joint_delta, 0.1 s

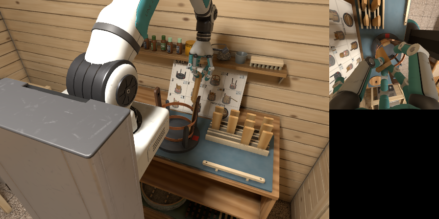R joints 7 42 87 -3 62 -132, 613 -75 342, -19 -2 -98, -60 80 10, 8, tips 0 -12 148, 47 -16 147, 6 10 146, -7 10 146, -111 -36 130. Torso joints 875. Base. Camera -260 -273 819, 73 31 -61, 38 -92 -1

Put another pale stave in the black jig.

R470487524466477396492t500522486i500500500m493488492r507488492l500500500 B500500500
